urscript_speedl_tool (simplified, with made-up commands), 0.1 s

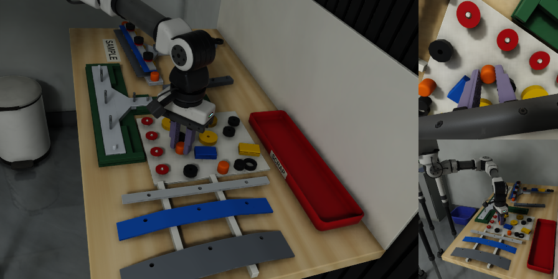R 13 517 594, 0 100 -2, -88 1 47, 23. Base. Camera 536, 9 64 77, 99 -15 0

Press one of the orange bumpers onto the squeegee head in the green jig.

speedl(in_tool([-0.003, 0.021, -0.130, 0.00, 0.00, 0.00]), a=5)
rq_move(225)
set_base([0.000, 0.000, 0.00])
